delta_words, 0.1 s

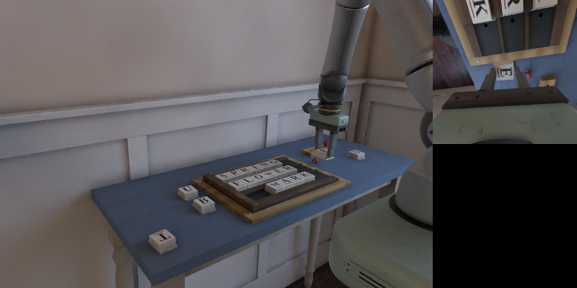R 347 333 962, 0 100 0, -52 0 85, 39. Base. Camera 1212, 0 31 95, 100 -1 0

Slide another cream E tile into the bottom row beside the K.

R left 27 down 7 near 44 ccw 2 close 9 B500500500
